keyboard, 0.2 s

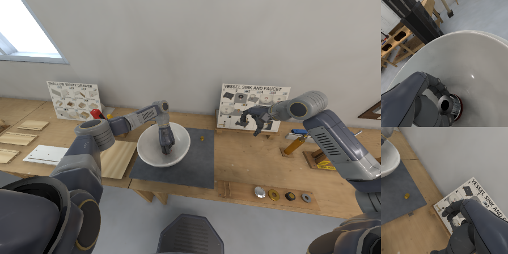R 267 436 376, 0 100 0, -36 0 93, 70, tips 15 4 125, 23 89 126, 6 89 125, -10 40 66, -21 39 60. L -140 630 383, 1 100 0, -23 0 97, 33, tips 13 -22 124, 23 -70 125, 5 -71 125, -10 -43 56, -22 -42 51. Base. Camera 1539, 0 76 65, 100 0 0

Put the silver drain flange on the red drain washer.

L> a1 q1 thumb 1 20 6 index 0 -12 3 middle -1 -11 4
